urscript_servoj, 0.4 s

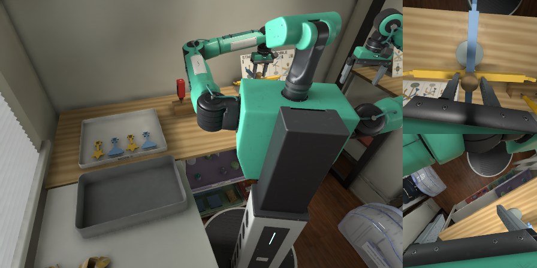R joints 132 70 -75 136 -38 114 -101, 260 -299 468, 0 0 -100, 0 100 0, 110. L joints 96 18 -84 88 96 -99 87, 597 16 300, 0 0 -100, -29 96 0, 44. Torso joints 629. Base. Camera -594 240 890, 75 5 -66, 9 -100 2
servoj([2.3024, 1.2301, -1.3101, 2.3674, -0.6579, 1.9861, -1.7646]) # right
rq_move(0) # right
servoj([1.6801, 0.3161, -1.4598, 1.5359, 1.6695, -1.7210, 1.5240]) # left
rq_move(152) # left
set_torso([0.629])
set_base([0.000, 0.000, 0.0000])

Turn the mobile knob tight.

servoj([2.2970, 1.2351, -1.3127, 2.3768, -0.6644, 1.9799, -1.7665]) # right
servoj([1.6821, 0.3181, -1.4724, 1.5371, 1.6754, -1.7093, 2.3957]) # left
set_torso([0.633])
set_base([0.000, 0.000, -0.0003])
